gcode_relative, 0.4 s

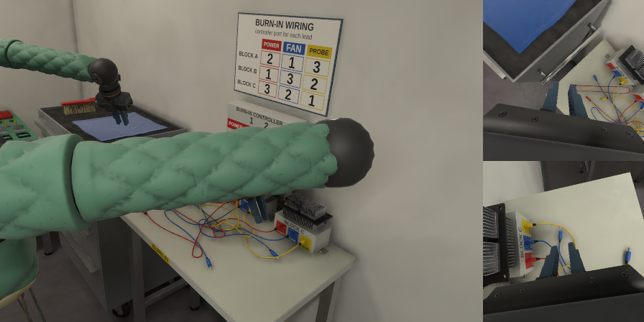R 744 -185 916, 3 -51 -86, -100 -5 0, 20. L 589 406 1089, 34 24 -91, 57 -82 0, 20. Base. Camera 69 -782 1476, 64 66 -39, 74 -67 6

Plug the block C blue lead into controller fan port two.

T1 G91 G1 X15.2 Y-33.7 Z-47.8 A0.9 B-0.2 C-14.5 S19.8
T2 G91 G1 X0.5 Y-0.2 Z-0.2
